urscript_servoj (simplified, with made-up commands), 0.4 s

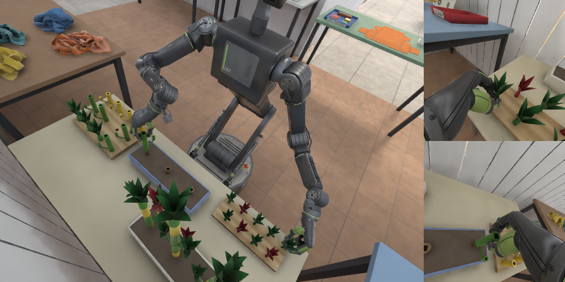R joints 59 27 -65 106 26 -108 88, 513 -130 173, 1 0 -100, 86 -51 1, 17, tips 16 31 125, 24 63 125, 6 63 125, -10 43 56, -22 42 51. L joints -9 25 41 85 53 -43 25, 415 569 32, 63 -36 -69, -51 -86 -1, 6, tips 16 -36 124, 24 -58 125, 6 -56 125, -10 -40 62, -21 -40 56. Torso joints 359. Base. Camera 801 367 872, -53 -31 -79, -64 76 13
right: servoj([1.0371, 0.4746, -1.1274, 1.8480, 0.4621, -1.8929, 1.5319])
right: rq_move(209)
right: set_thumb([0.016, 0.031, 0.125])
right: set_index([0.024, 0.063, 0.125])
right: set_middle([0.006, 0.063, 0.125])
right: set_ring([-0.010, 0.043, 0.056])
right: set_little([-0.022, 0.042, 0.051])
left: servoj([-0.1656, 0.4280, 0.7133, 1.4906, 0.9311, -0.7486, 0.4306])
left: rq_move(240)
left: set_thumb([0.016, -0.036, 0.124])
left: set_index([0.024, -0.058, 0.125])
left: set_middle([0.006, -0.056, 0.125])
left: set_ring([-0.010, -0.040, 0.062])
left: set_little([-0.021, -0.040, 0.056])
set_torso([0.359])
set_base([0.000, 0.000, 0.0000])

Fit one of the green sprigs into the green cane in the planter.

right: rq_move(248)
right: set_thumb([0.017, 0.043, 0.121])
right: set_index([0.023, 0.056, 0.123])
right: set_middle([0.006, 0.058, 0.123])
right: set_ring([-0.010, 0.044, 0.055])
right: set_little([-0.021, 0.041, 0.052])
left: servoj([-0.1713, 0.4338, 0.7224, 1.5217, 0.9184, -0.7737, 0.4595])
left: rq_move(255)
left: set_thumb([0.016, -0.045, 0.122])
left: set_index([0.023, -0.054, 0.124])
left: set_middle([0.006, -0.051, 0.123])
left: set_ring([-0.010, -0.040, 0.058])
left: set_little([-0.021, -0.039, 0.053])
set_base([0.000, 0.000, -0.0001])
